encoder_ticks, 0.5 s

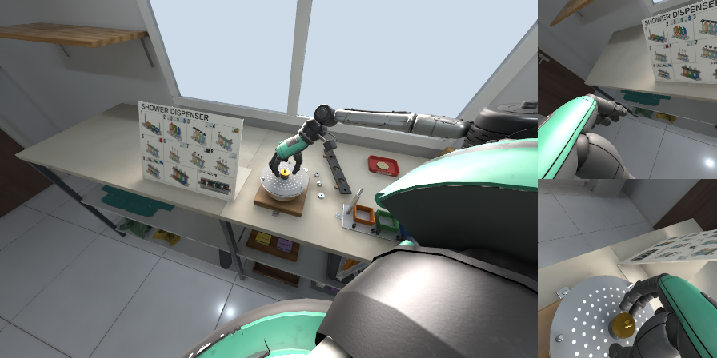R joints 70 82 -84 99 117 -54 -61, 428 -338 118, -1 -1 -100, 43 90 -1, 43, tips 15 18 124, 24 75 125, 6 76 125, -10 40 66, -22 39 60. L joints 89 66 -53 132 79 -100 60, 380 196 391, 0 0 -100, -100 0 0, 96, tips 15 12 123, 21 -106 124, 4 -106 125, -13 -107 122, -28 -104 102. Torso joints 357. Base. Head -32 45. Camera 82 -43 555, 58 -37 -72, -53 -85 2
2849,2976,1096,3173,3378,1437,1355,43,15,18,124,24,75,125,6,76,125,-10,40,66,-22,39,60,3065,2800,1447,3555,2947,908,2735,96,15,12,123,21,-106,124,4,-106,125,-13,-107,122,-28,-104,102,357,0,0,2048,1685,2560

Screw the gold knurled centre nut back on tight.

2915,2731,1083,2891,3388,963,744,43,15,18,124,24,75,125,6,75,125,-10,41,66,-21,39,59,3067,2799,1449,3554,2950,906,2735,96,15,12,123,21,-106,124,4,-106,125,-13,-107,122,-28,-104,102,356,0,0,2048,1685,2559
